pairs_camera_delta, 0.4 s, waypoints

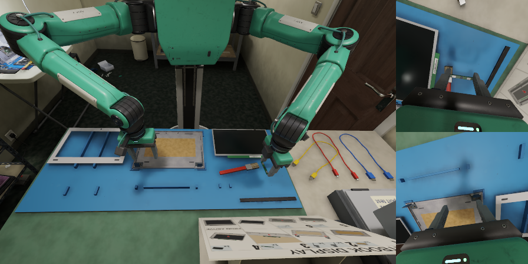R -197 87 656, 2 69 72, -100 4 0, 70. L 266 131 679, -5 69 72, 15 72 -68, 55. Base. Camera 640, 5 -69 -72

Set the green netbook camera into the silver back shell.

R: position x=+3 y=+0 z=-1 rotation rx=+0.0 ry=+0.1 rz=-0.1 | L: position x=-84 y=-38 z=+26 rotation rx=-0.7 ry=+14.8 rz=+15.6 grip=-10 | base forward=+0 left=+0 turn_left=+0.0
